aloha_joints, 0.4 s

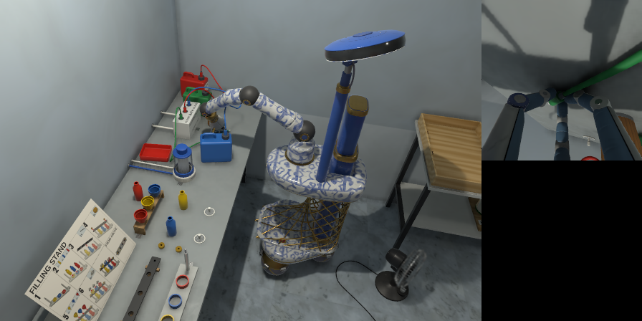R joints -6 53 -23 83 -10 61 33, 522 -177 15, -30 -40 -87, 79 -61 1, 14, tips 0 -19 147, 8 8 144, -12 8 147. Torso joints 482. Base. Camera 108 1546 1415, 13 -72 -68, -98 -20 3
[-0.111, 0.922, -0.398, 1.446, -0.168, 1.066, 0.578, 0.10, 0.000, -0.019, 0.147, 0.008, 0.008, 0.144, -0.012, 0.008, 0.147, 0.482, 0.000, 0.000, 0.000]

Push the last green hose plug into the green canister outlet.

[-0.115, 0.882, -0.405, 1.455, -0.174, 1.095, 0.567, 0.31, 0.000, 0.022, 0.116, -0.029, -0.017, 0.102, 0.029, -0.017, 0.101, 0.482, 0.000, 0.000, 0.000]
